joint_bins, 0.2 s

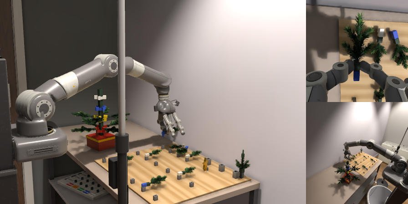R joints -19 64 -3 48 -25 77 83, 789 204 872, 7 -8 -99, 6 -99 8, 5, tips 0 -16 175, 30 110 169, 0 13 178, -30 110 169. Torso joints 738. Base. Camera -204 -1408 1436, 48 85 -21, 87 -49 1

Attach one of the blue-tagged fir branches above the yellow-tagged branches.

128 128 128 128 128 128 128 0 128 128 128 128 126 129 128 128 128 128 126 129 128 128 128 128
